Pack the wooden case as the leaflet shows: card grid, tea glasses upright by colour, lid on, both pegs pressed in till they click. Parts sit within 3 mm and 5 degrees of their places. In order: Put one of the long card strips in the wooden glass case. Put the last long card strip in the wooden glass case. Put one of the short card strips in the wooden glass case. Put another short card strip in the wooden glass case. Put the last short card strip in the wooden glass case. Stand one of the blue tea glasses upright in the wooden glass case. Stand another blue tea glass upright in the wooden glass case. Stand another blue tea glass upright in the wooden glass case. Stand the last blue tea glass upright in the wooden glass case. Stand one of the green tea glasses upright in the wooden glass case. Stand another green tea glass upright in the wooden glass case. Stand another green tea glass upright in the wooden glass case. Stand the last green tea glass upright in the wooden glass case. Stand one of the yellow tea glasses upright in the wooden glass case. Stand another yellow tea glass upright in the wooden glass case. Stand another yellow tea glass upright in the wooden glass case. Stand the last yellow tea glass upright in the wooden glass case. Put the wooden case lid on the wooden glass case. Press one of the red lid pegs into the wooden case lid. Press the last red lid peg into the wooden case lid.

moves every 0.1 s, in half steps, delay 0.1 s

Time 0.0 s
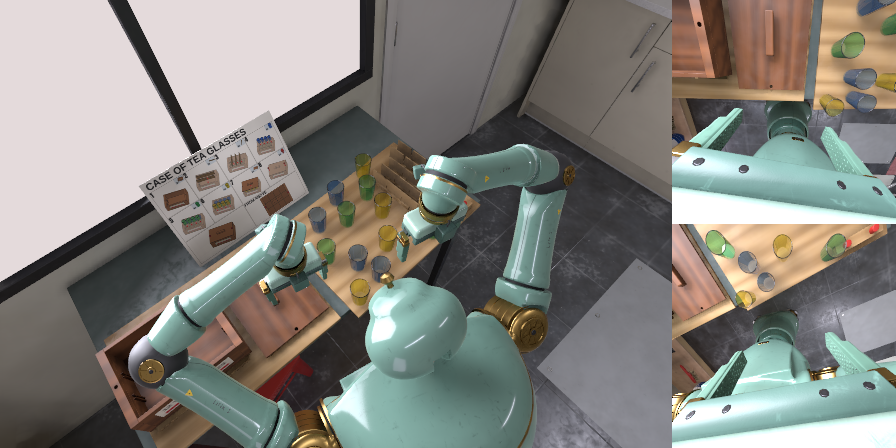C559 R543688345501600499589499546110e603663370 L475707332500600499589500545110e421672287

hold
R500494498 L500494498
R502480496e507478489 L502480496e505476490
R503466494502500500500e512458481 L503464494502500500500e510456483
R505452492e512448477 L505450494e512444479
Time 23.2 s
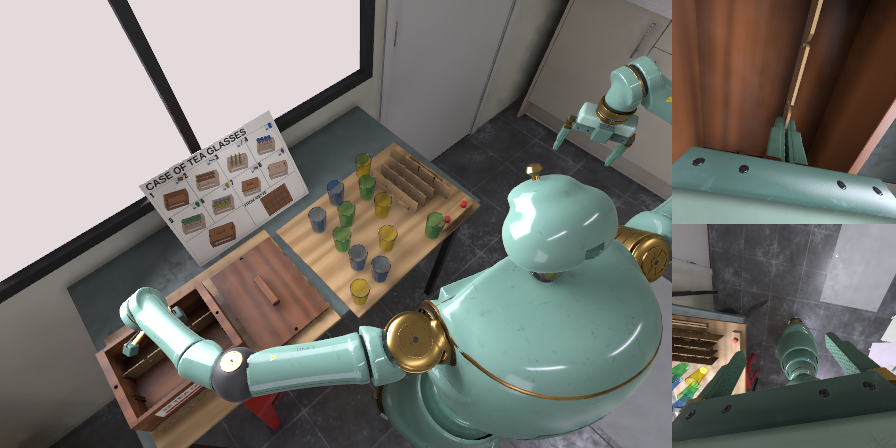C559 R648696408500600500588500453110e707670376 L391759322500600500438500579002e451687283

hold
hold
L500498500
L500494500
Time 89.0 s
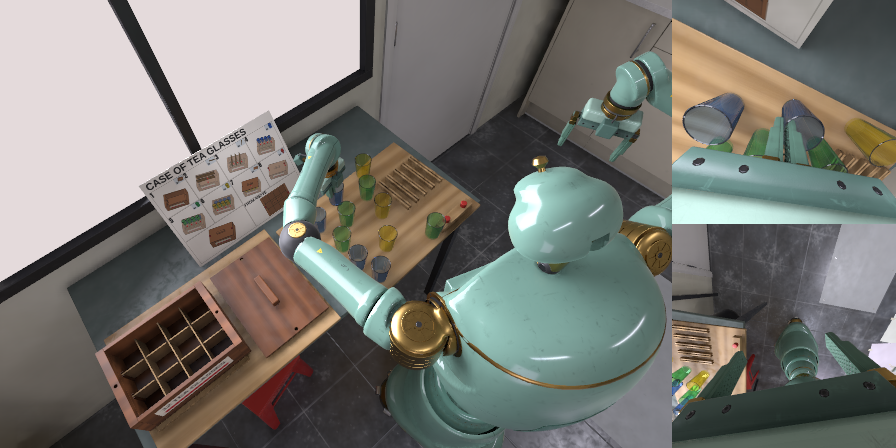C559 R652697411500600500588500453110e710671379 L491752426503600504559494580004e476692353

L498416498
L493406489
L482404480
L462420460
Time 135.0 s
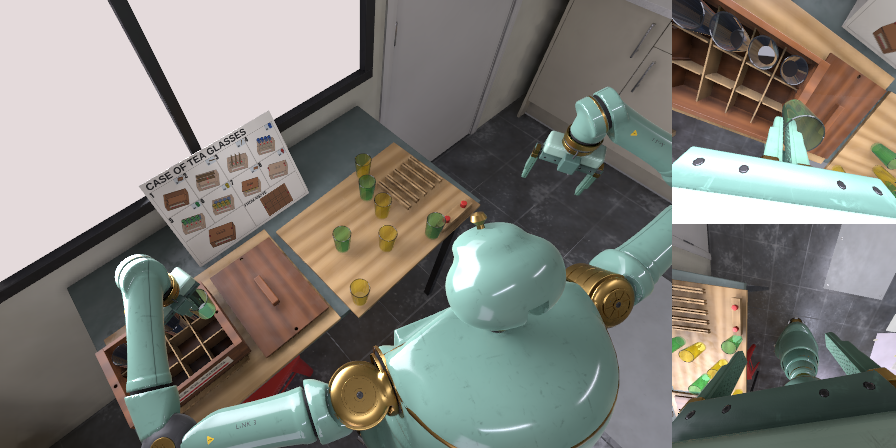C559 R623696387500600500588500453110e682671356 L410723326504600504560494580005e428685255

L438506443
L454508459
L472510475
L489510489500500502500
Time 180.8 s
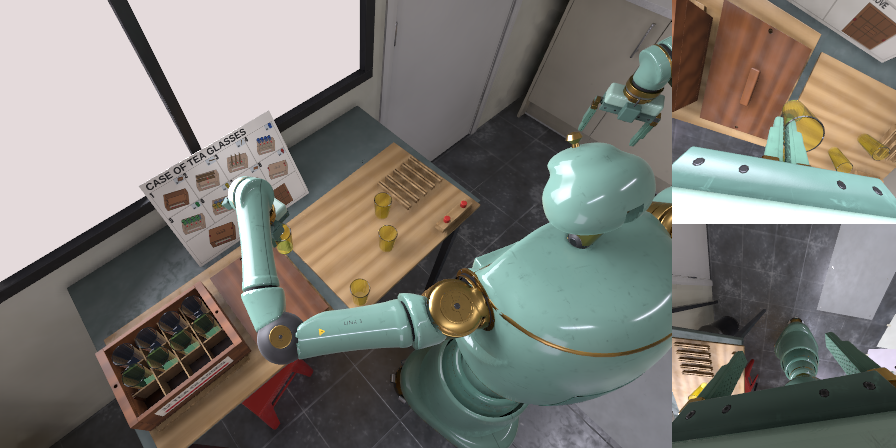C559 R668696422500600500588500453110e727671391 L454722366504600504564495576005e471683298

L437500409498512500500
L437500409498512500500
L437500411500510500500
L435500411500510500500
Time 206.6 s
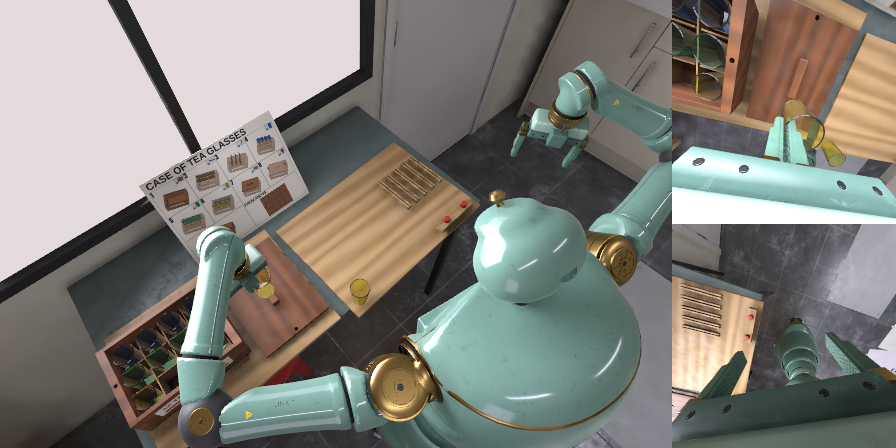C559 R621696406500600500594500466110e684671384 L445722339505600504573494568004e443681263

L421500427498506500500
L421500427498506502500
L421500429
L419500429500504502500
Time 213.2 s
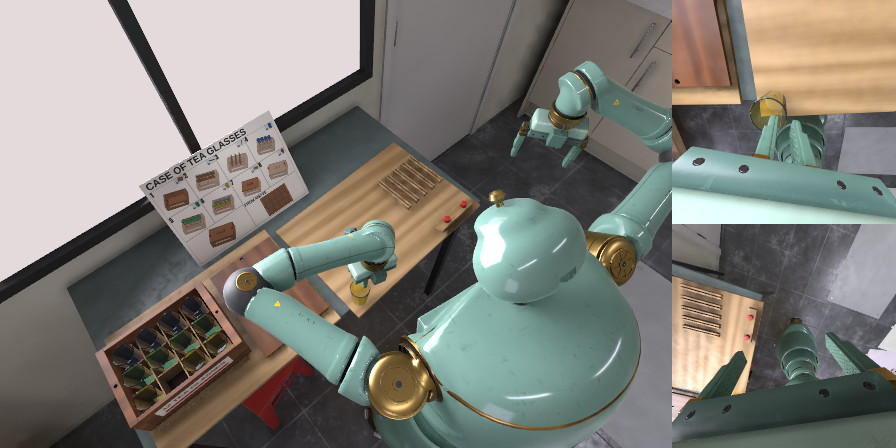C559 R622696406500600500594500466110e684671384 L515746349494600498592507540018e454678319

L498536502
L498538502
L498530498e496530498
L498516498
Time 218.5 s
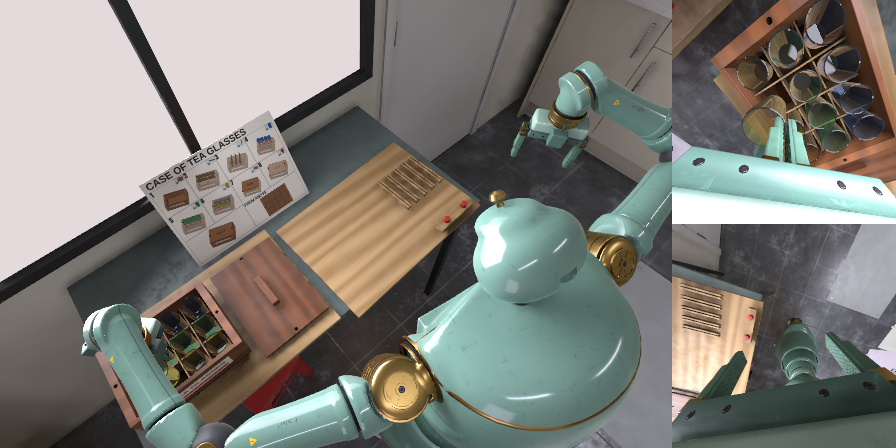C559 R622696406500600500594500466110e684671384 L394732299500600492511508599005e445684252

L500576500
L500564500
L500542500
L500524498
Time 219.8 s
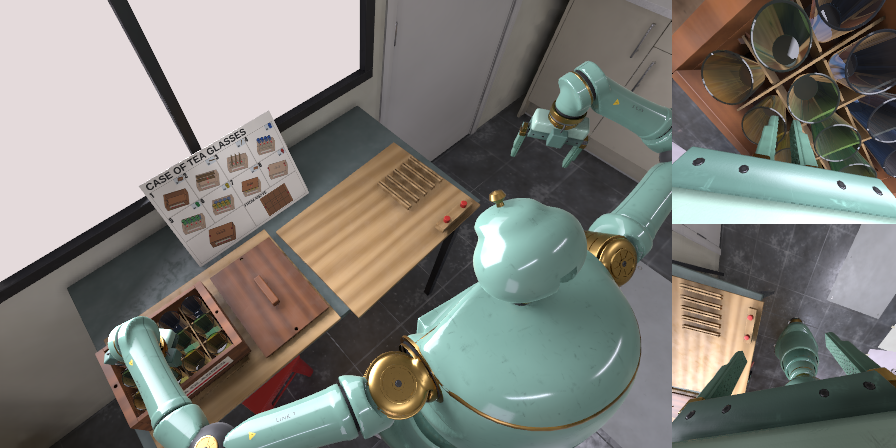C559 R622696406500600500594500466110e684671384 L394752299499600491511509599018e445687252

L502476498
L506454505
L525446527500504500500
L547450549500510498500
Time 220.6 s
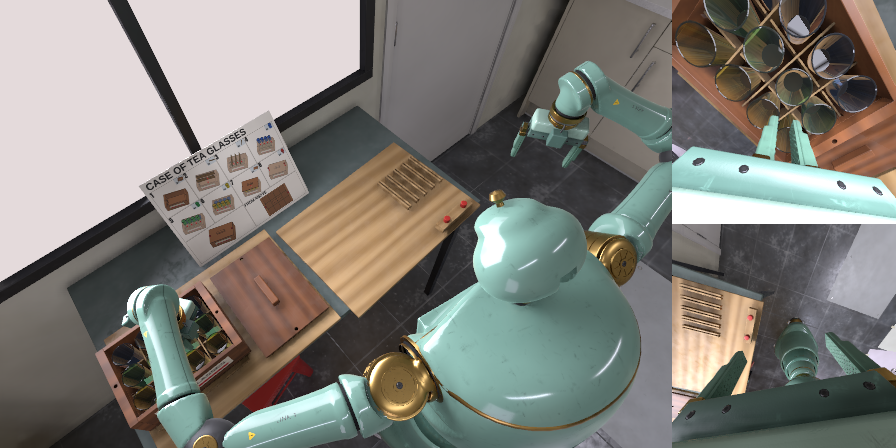C559 R621696406500600500594500466110e684671384 L408739314498600493529507596018e445685254

L565498569504536496500e490488533
L565500569504536496500
L565498571504536498500
L565500569504536498500
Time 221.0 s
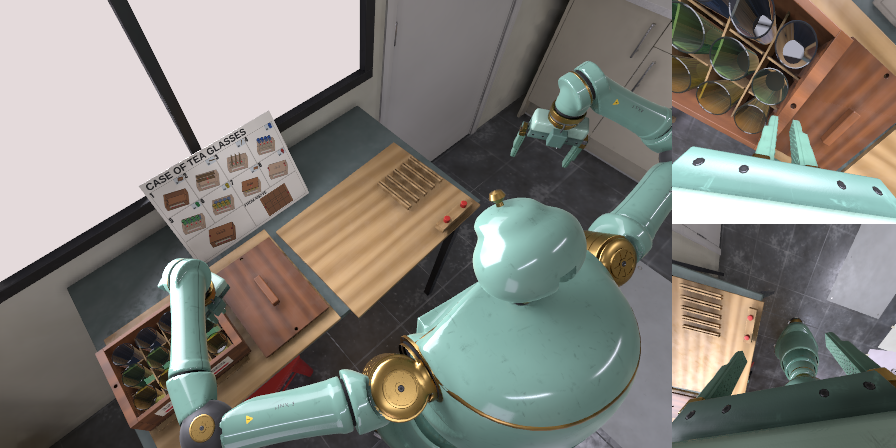C559 R621696406500600500594500466110e684671384 L422739330498600496554504584018e443682260

L565502569504536496500
L565508569504534496500
L561518565502528498500
L556528560502520498500
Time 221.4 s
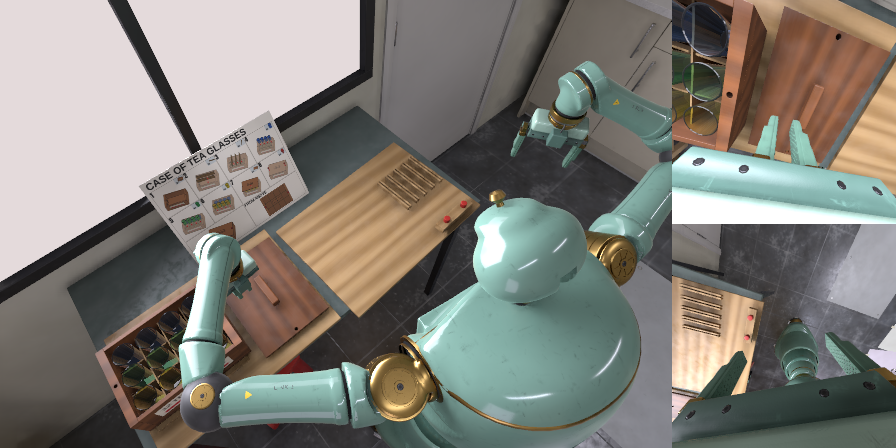C559 R621696406500600500594500466110e684671384 L434740343499600499572501569018e442681272

L542534543502512498500
L522534522
L507526507502500500500
L500514500
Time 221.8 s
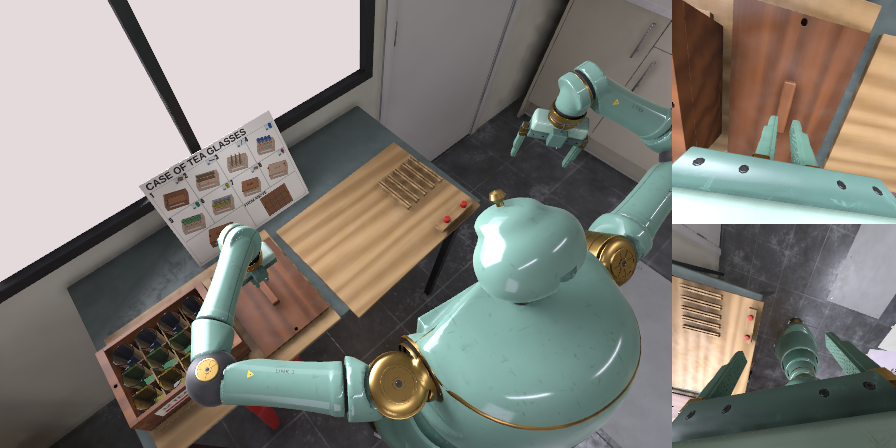C559 R621696406500600500594500466110e684671384 L444748353500600499579500562018e441683281

L500506500
L500504498
hold
hold
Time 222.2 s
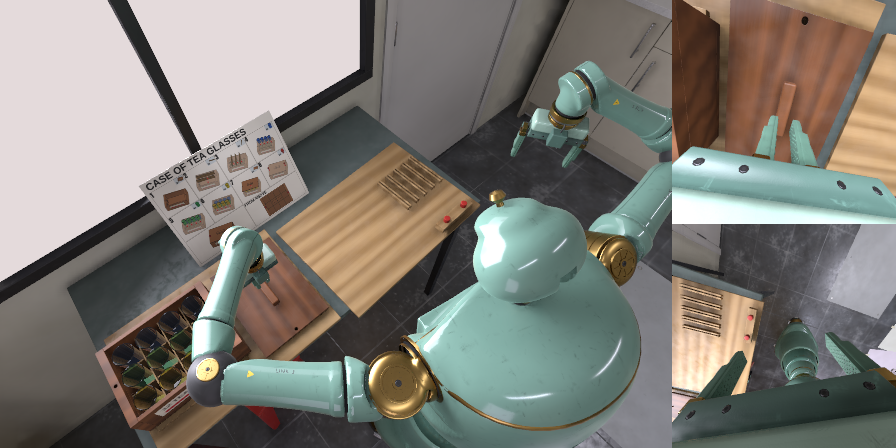C559 R622696406500600500594500466110e684671384 L444749353500600500579500562018e441684281

hold
L500498500500500500528
hold
hold
hold
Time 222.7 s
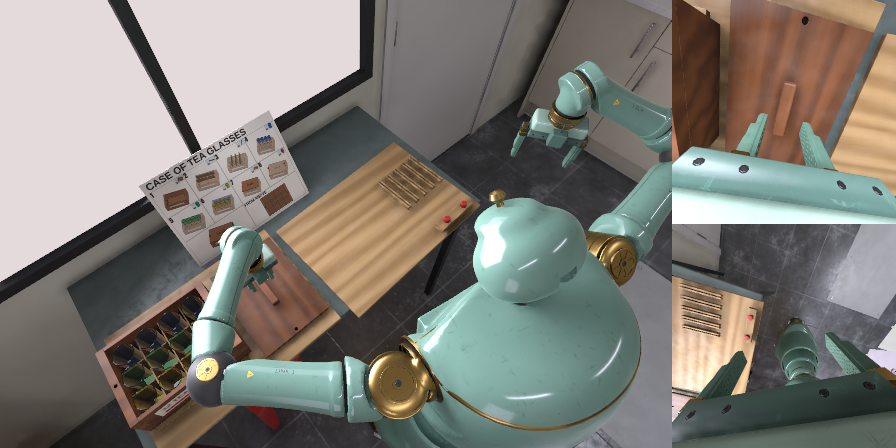C559 R622696406500600500594500466110e684671384 L444749353500600500579500562046e441684281

L500512498
L500534498
L500548498
L500552500
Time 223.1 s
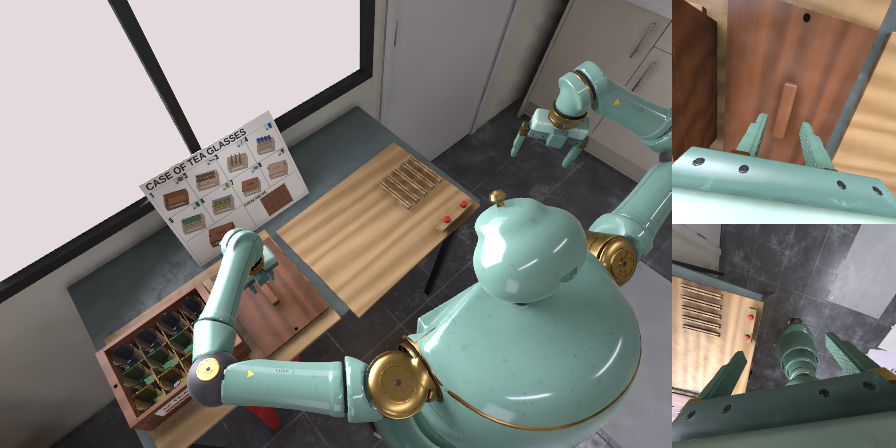C559 R622696406500600500594500466110e684671384 L444753353500600500579500562046e441685281

L500548500e501512510
L500536498
L500522498
hold
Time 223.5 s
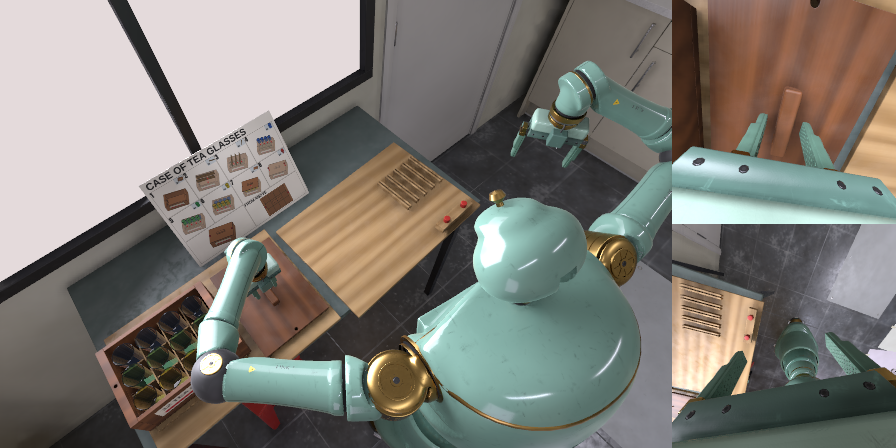C559 R621696406500600500594500466110e684671384 L444763353500600500579500562046e442688283

hold
hold
L500498500500500500460
L500498500500500498460
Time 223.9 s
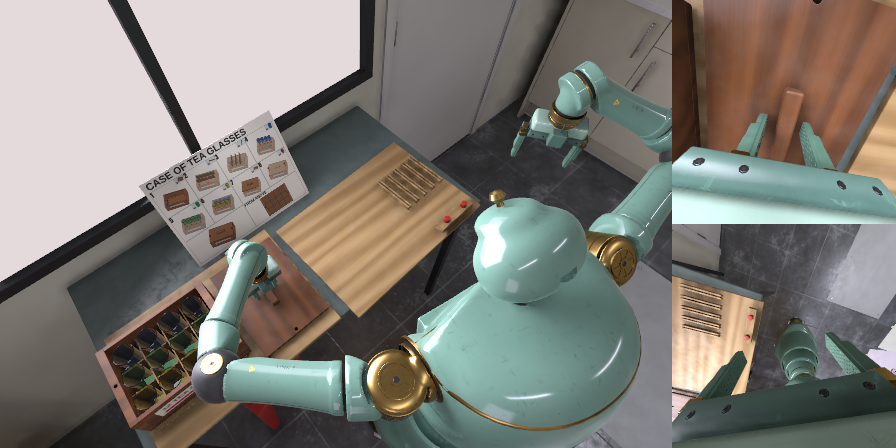C559 R621696406500600500594500466110e684671384 L444765353500600500579500562046e442689283

L500500500500500500474
L500500498
L500490498
L502472498
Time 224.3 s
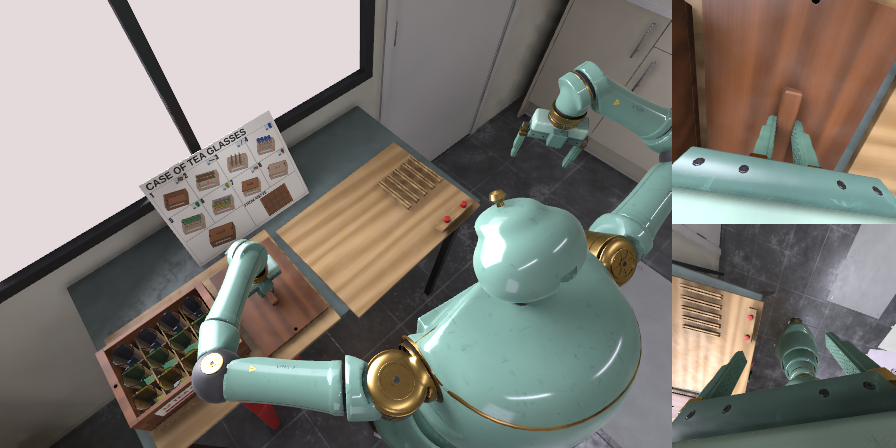C559 R622696406500600500594500466110e684671384 L443764353500600500579500562022e442689283

L502446500
L502422500
L500406500
L500396500
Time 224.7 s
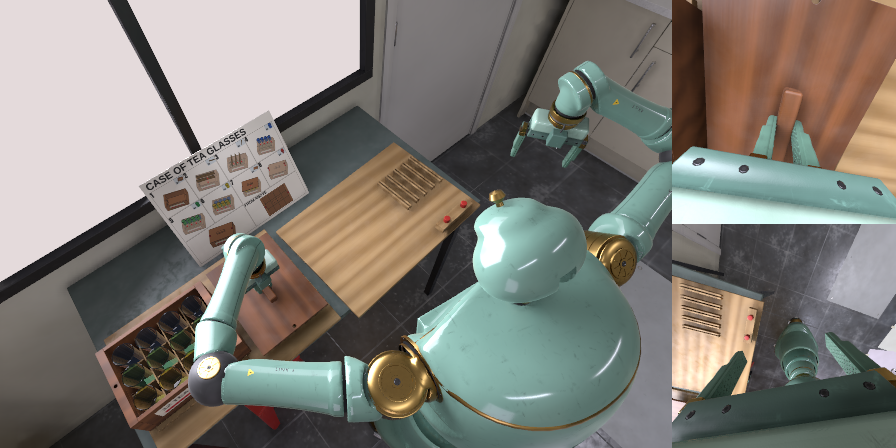C559 R621696406500600500594500466110e684671384 L444754353500600500579500562022e441685281

L489406489500496498500
L467432472500490498500
L454460463500482500500
L453480465500472500500
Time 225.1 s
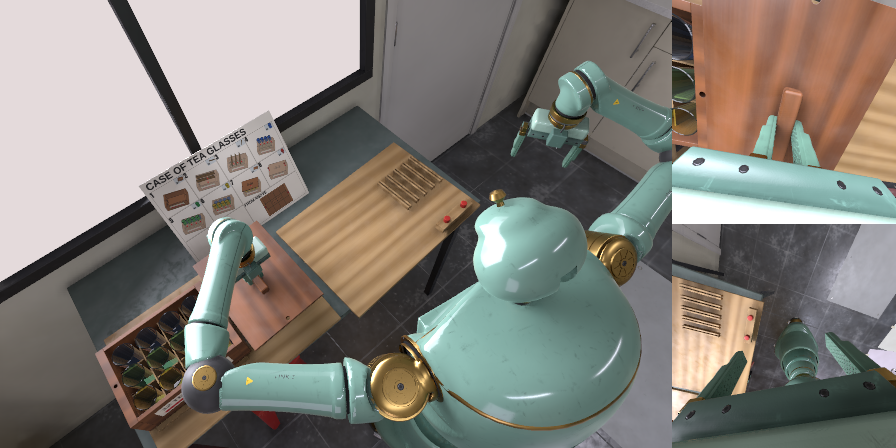C559 R622697406500600500594500466110e684671384 L442737351501600500577499564022e442679277

L459492468500466500500
L465496470498464500500
L465496472498464502500
L465496472500464502500
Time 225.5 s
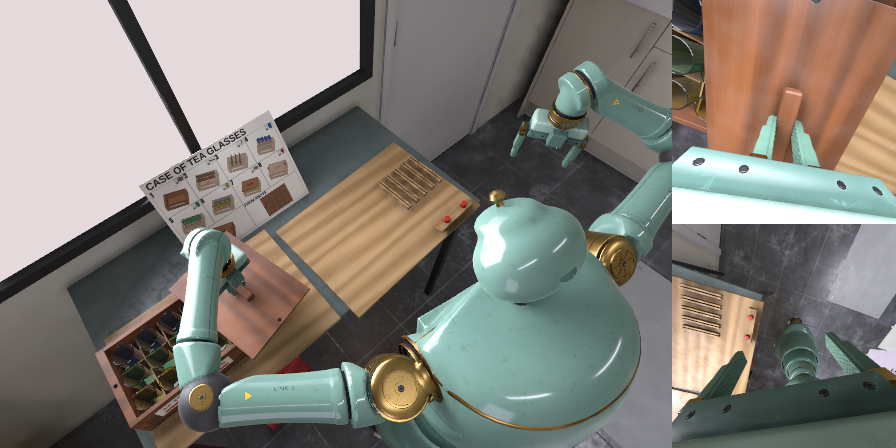C559 R621696406500600500594500466110e684671384 L431733343501600500558500581022e442679271

L465496472500466500500
L465498472500466500500
L465498472500464500500
L467498472500464500500
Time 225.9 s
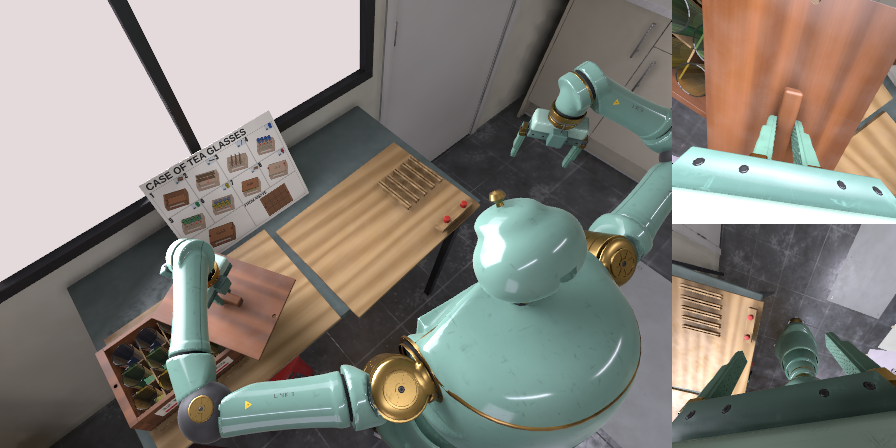C559 R621696406500600500594500466110e684671384 L423733337500600500534500594022e442680267

L467496472500466500500
L465496472500466502500
L465498472500466502500
L465498472500464500500
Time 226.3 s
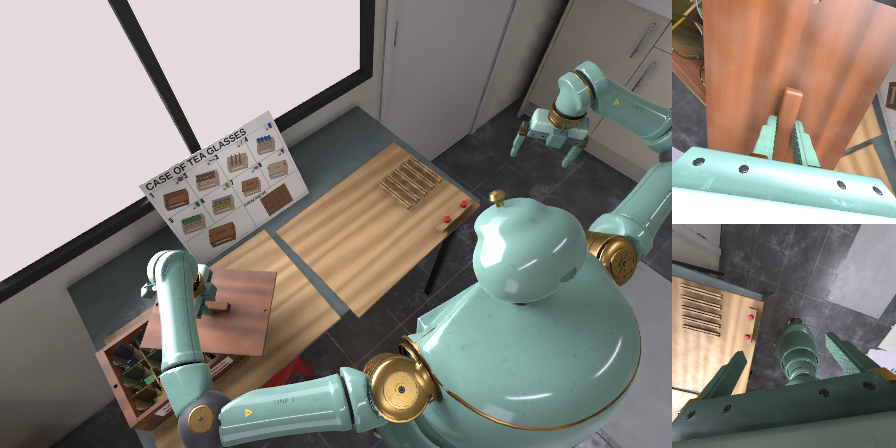C559 R621696406500600500594500466110e684671384 L415733331500600499507501600022e443680264

L467496472500464500500
L467496472498466500500
L465498472498466500500
L465498472500466502500
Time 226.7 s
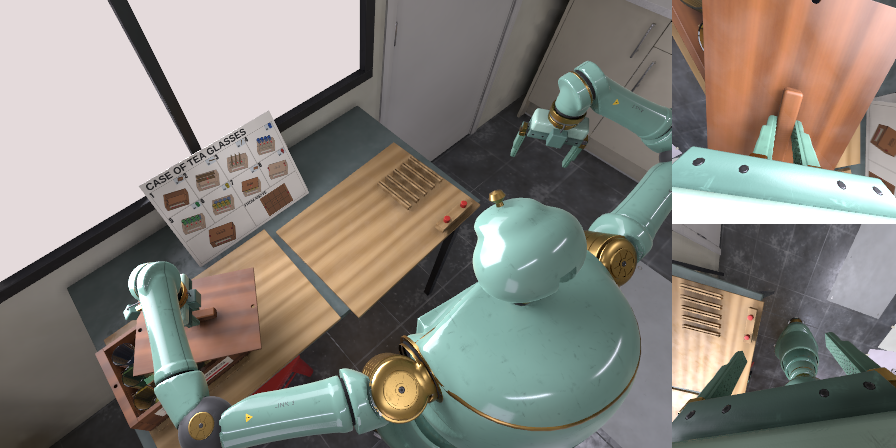C559 R621696406500600500594500466110e684671384 L408733326500600499483501598022e443681262

L467498472500464502500
L467498472500464500500
L463500470500466500500e500494498
L456504463500468502500e498494500
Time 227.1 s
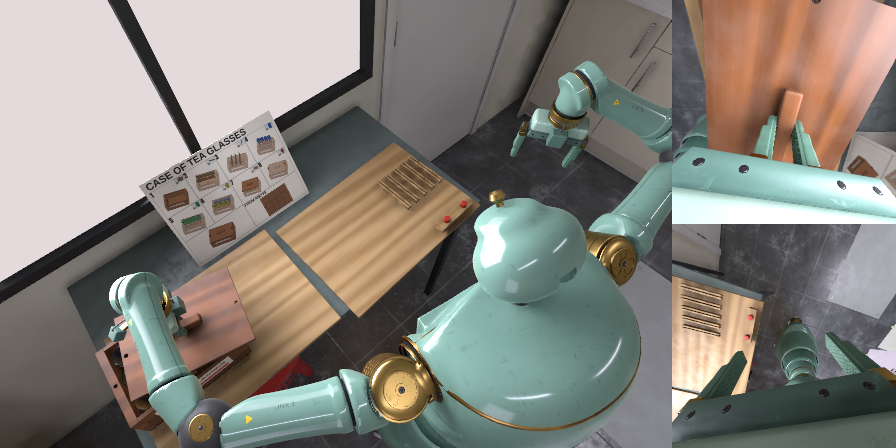C559 R621696406500600500594500466110e684671384 L400733319500600499454501589022e443681261

L455508465500476502500
L467516472500488500500
L482514484500496500500
L493506493
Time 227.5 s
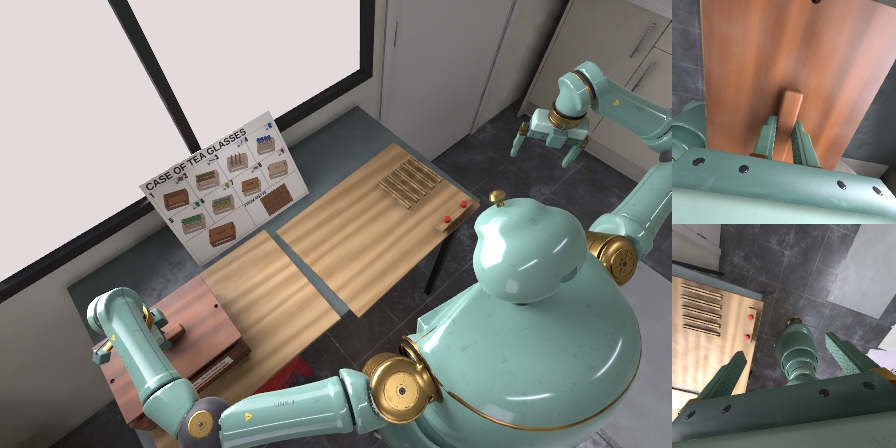C559 R621696406500600500594500466110e684671384 L391736312500600499438501579022e443681262

hold
hold
hold
hold
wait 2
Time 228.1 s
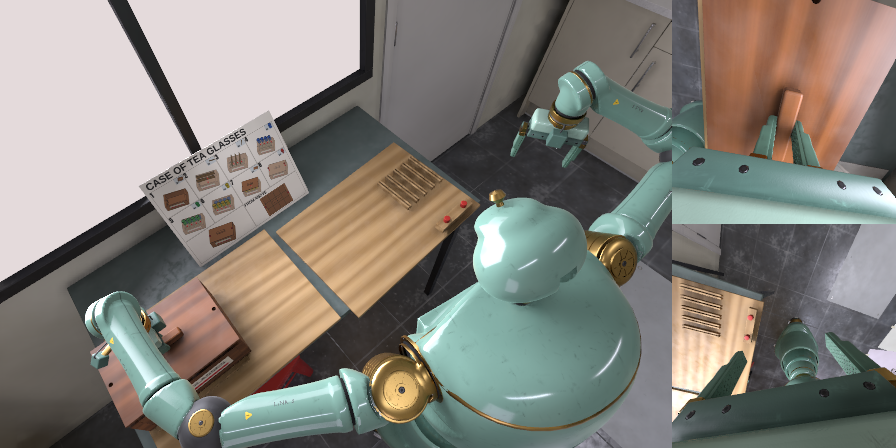C559 R621696406500600500594500466110e684671384 L389737311500600499438501578022e443681262

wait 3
L502500500
L502506500500500502500
L500508500
L500508498
L502508498
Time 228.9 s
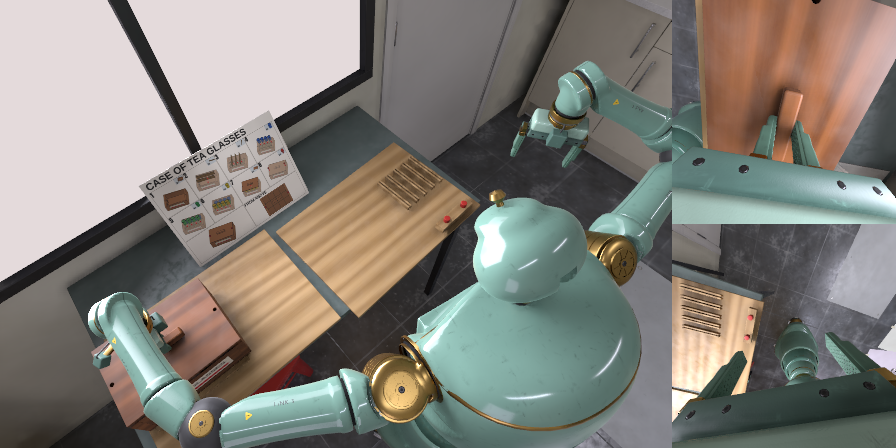C559 R621696406500600500594500466110e684671384 L389739311499600499438501578022e443682262

L502508500
hold
hold
L500500498500500500516
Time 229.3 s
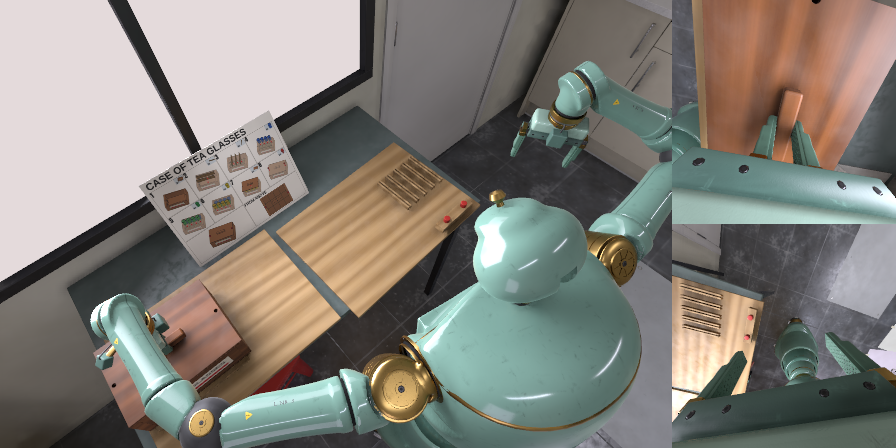C559 R621696406500600500594500466110e684671384 L390741311499600499438501578022e443682262

hold
hold
hold
L502494500
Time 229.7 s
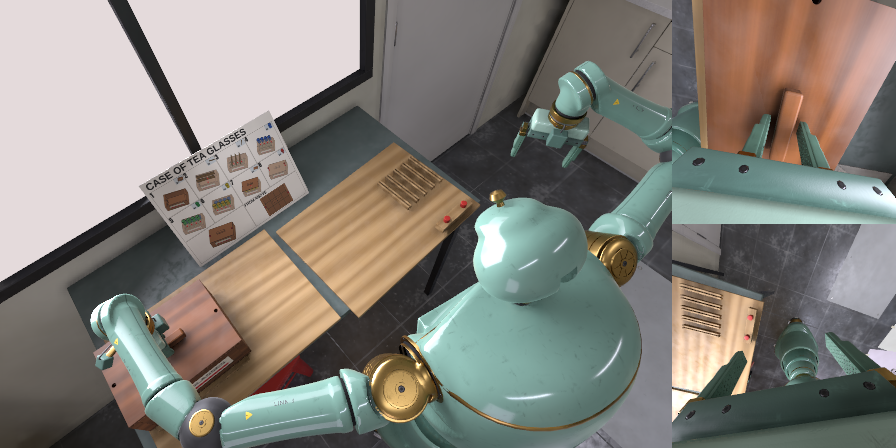C559 R621696406500600500594500466110e684671384 L390741311499600499438501578038e443682262

L502474500
L510454505
L540456520500502500500
L574470538498506500500
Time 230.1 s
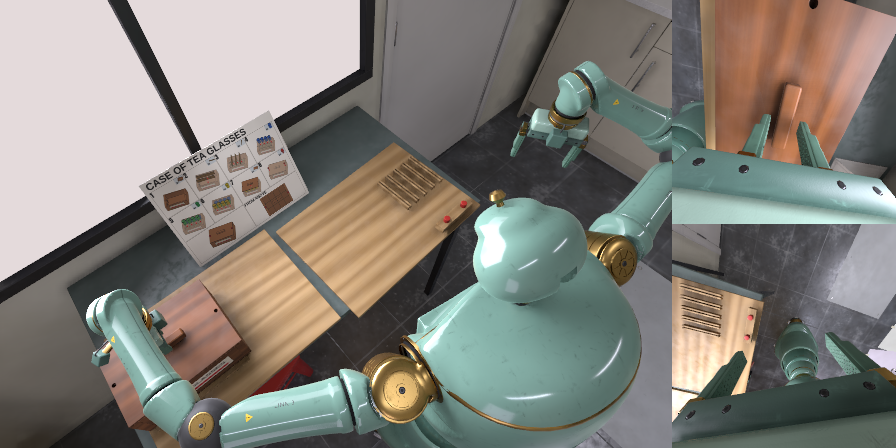C559 R621696406500600500594500466110e684671384 L392734312499600499438500578038e443681261

L592484546498512500500
L595494550500518498500
L595498550500524498500
L597500551500528498500
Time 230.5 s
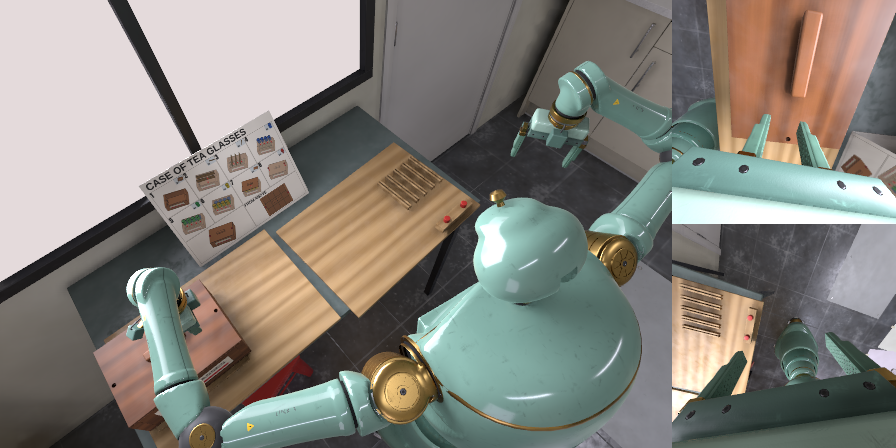C559 R622696406500600500594500466110e684671384 L411731323499600498447501585038e444681258

Re500502500 L599500551500530498500e498488516
L597500551500532498500e497484524
L597498551500532498500e496484534
L597500551500532498500
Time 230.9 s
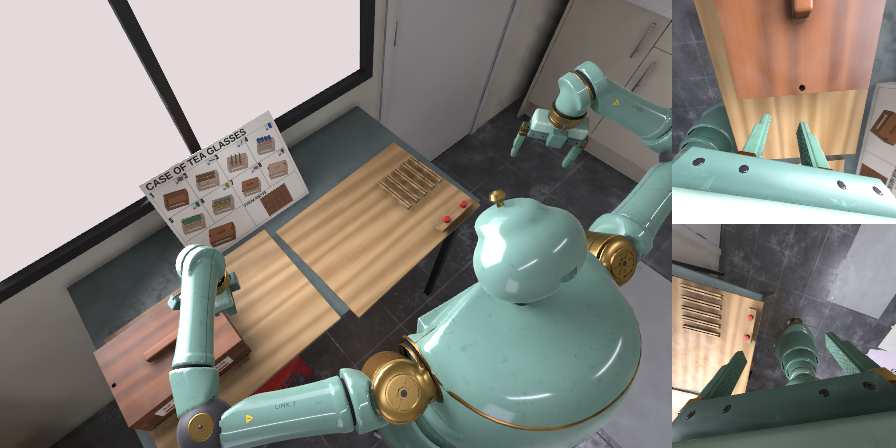C559 R622697406500600500594500466110e684671384 L429731332498600499465501594038e443679261

L597500551500532498500
L599500551500532498500
L599500551500532498500
L597500551500532498500
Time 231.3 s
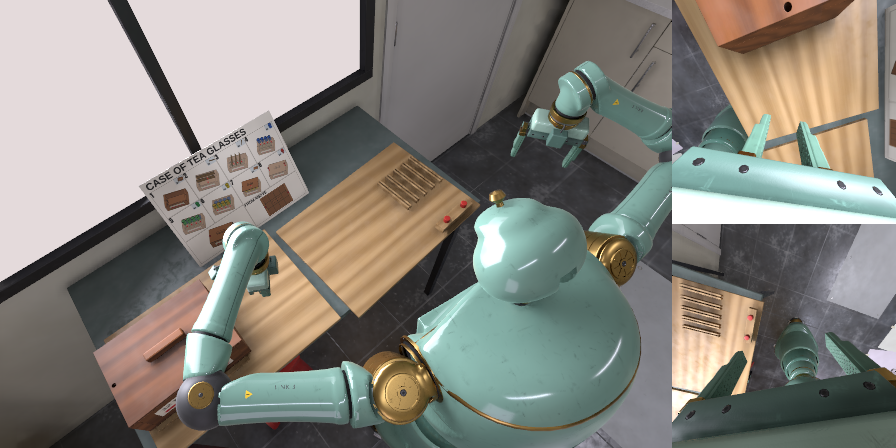C559 R621696406500600500594500466110e684671384 L453731345498600499491501600038e442675272

L597500551500532498500
L597500551500532498500
L597500551500532498500
L597500551502532498500
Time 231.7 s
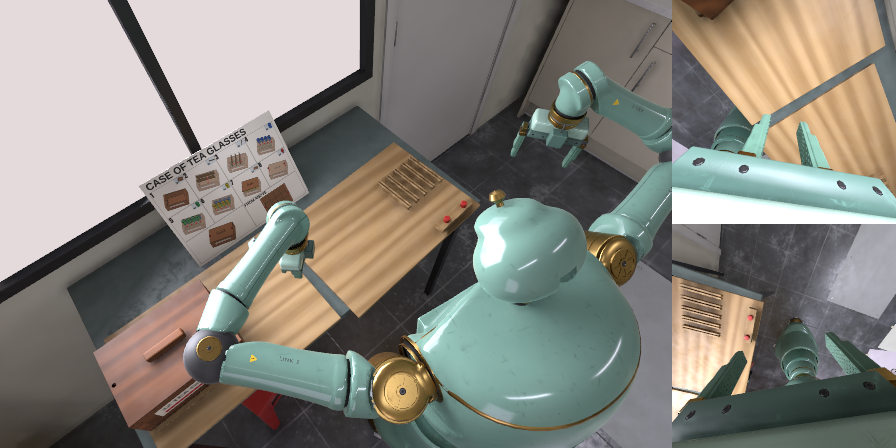C559 R621696406500600500594500466110e684671384 L474731356498600499515501599038e444671288

L597500551502532498500
L597500551500532498500
L597500551500532498500
L599500553500532498500
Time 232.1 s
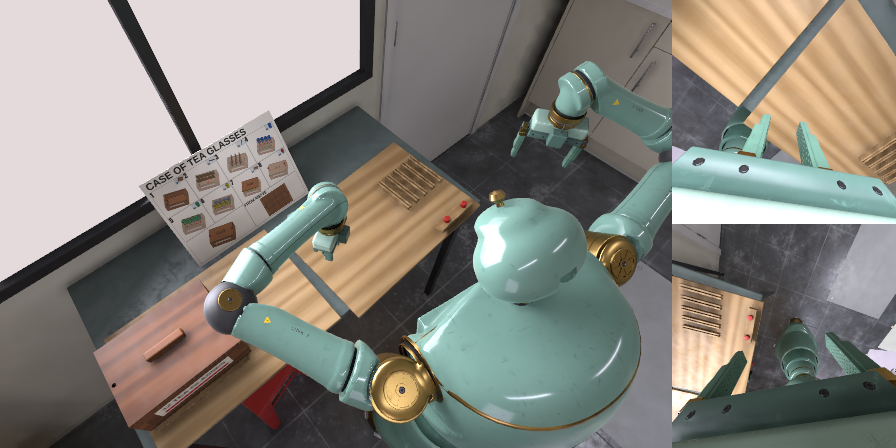C559 R621696406500600500594500466110e684671384 L492731366499600499536501593038e450668308

L597500551502530498500
L597500551502530498500
L597504551502530498500
L597512551500528498500
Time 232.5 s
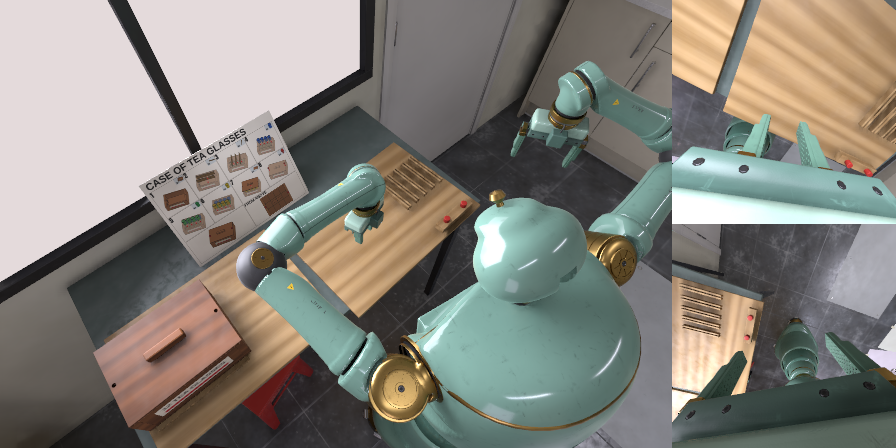C559 R621696406500600500594500466110e684671384 L516731379499600500559501581038e462667326

L591530548500522498500
L582550543502516498500
L561570533502508498500
L542582523
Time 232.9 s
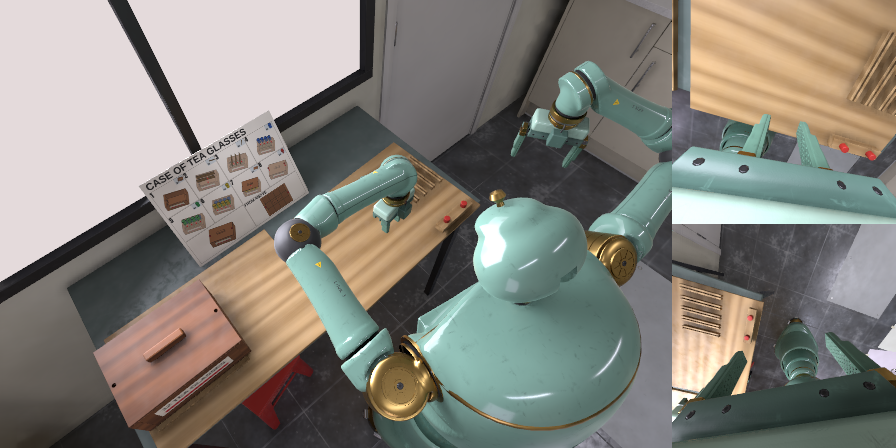C559 R622697406500600500594500466110e684671384 L532738387499600499570501572038e478672341

L523574512
L510556505
L502530500e500530502
hold
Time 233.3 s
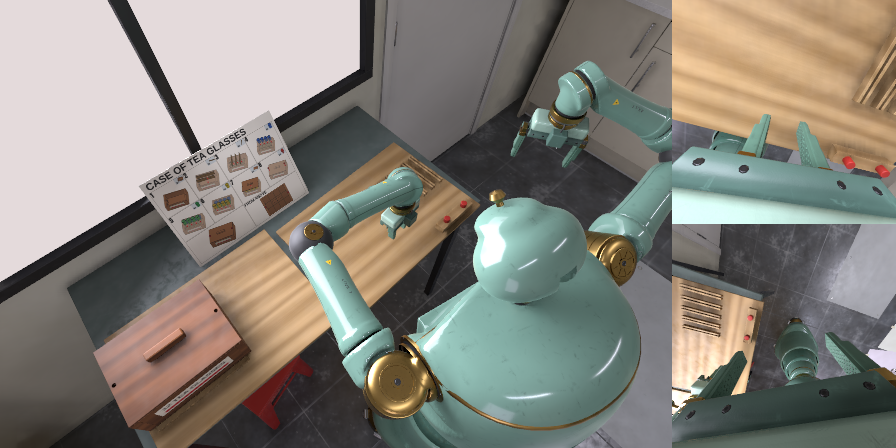C559 R622696406500600500594500466110e684671384 L539754391500600499570501571038e483682346

L500500500
hold
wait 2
B500497498
B499489491
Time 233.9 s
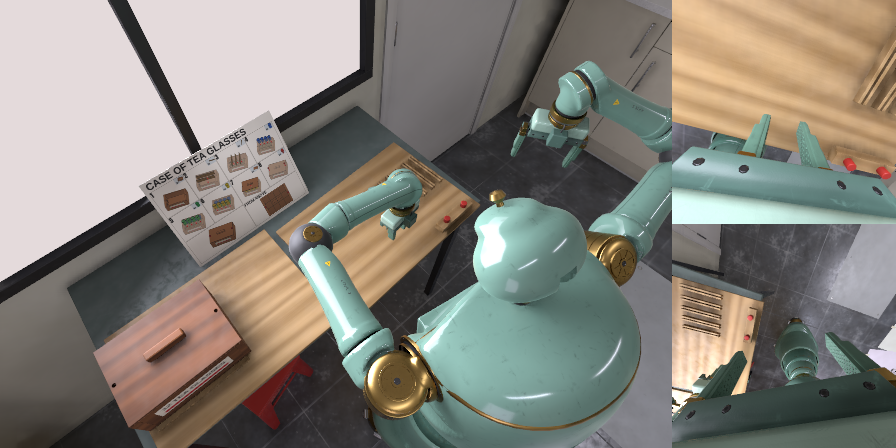C559 R622696406500600500594500466110e684671384 L538754391500600500570500571038e483684346

B497478482
B496469475
B496463471
B496461469
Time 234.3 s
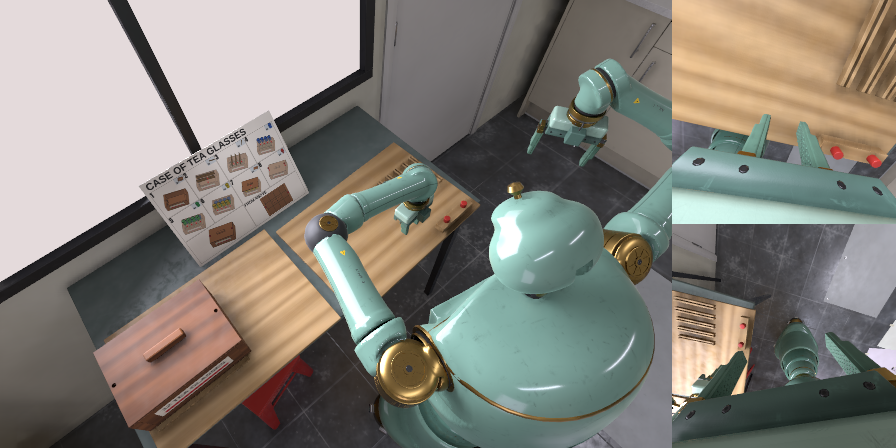C559 R635696407501600500592500462110e697671382 L552754396500600500574500568038e494684354

B496464471
B496470476
B497480484
B499491493
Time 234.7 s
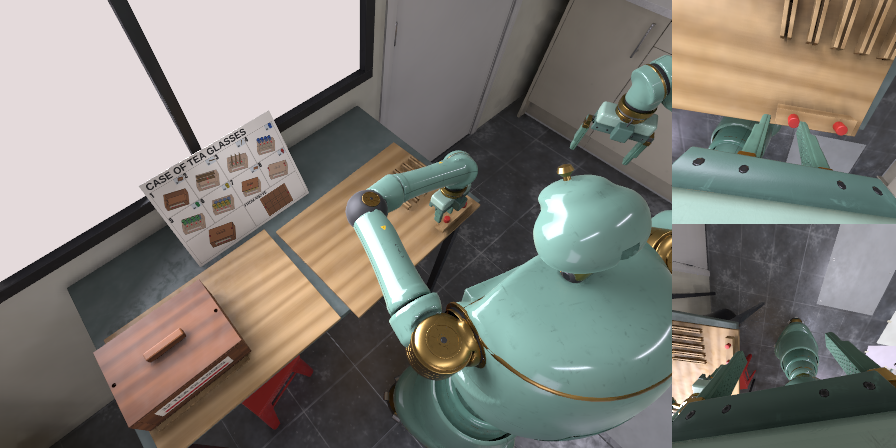C559 R661697408500600500589500454110e719672377 L576754404500600500579500561038e515684366

hold
hold
hold
hold
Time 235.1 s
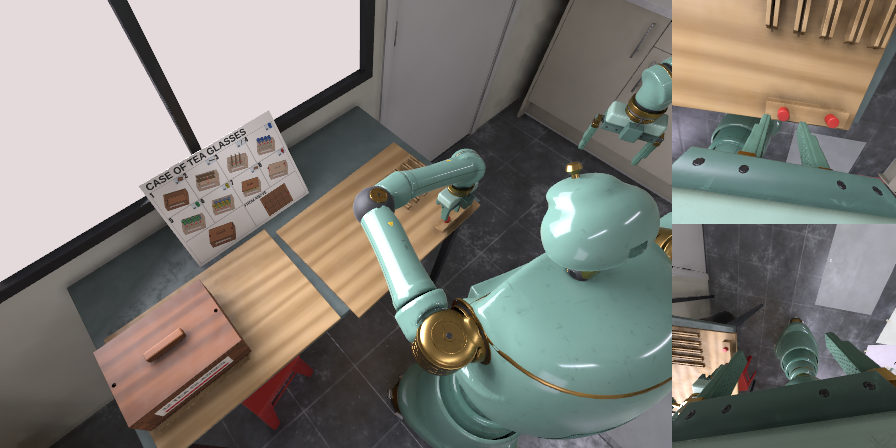C559 R663696407500600500588500453110e722672376 L579754404500600500580500560038e518684368

hold
hold
hold
hold
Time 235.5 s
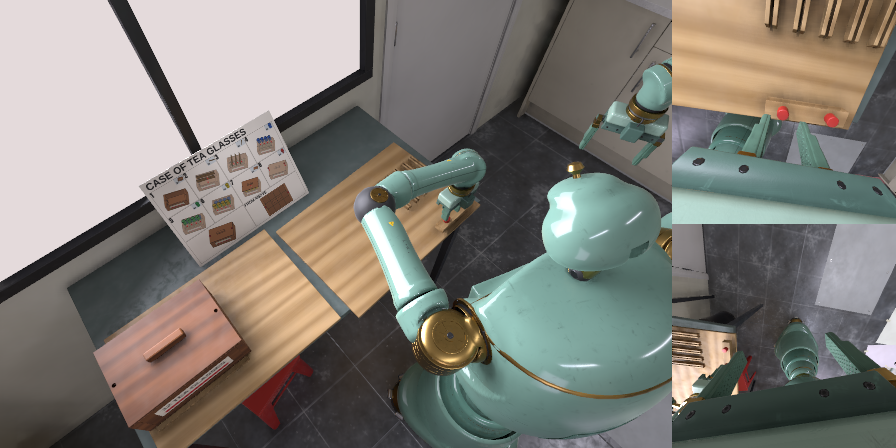C559 R664696407500600500588500453110e722672376 L579754404500600500580500560038e518684368

hold
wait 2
L498512500
L496526502500502500500
L494530501
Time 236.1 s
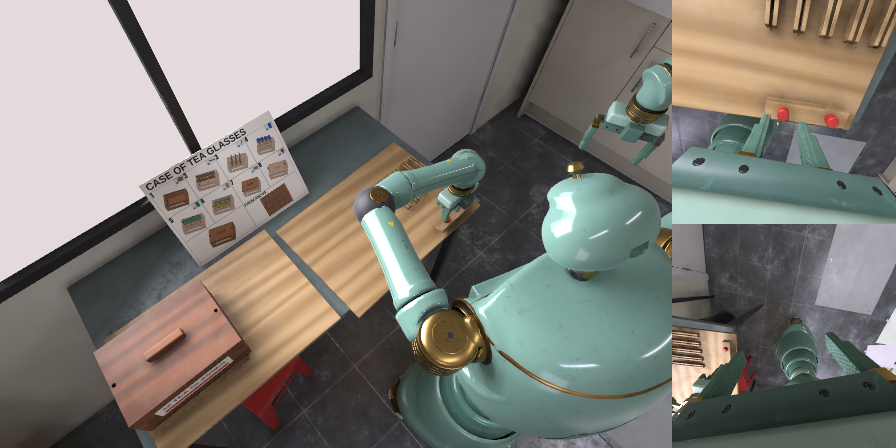C559 R664696407500600500588500453110e722671376 L579754404500600500580500560038e518685368

L496526500
L498522498
L500518500
L500510500
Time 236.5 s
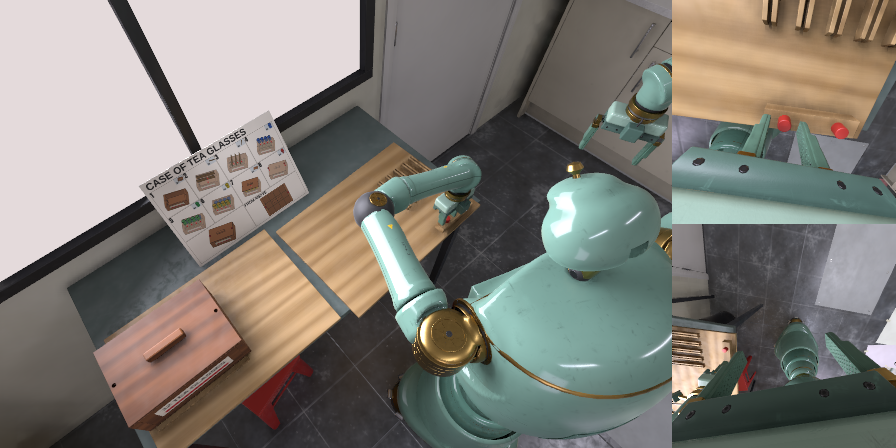C559 R664696407500600500588500453110e722672376 L578761405500600500581500559038e518689368

hold
hold
L500498498500500500462
hold
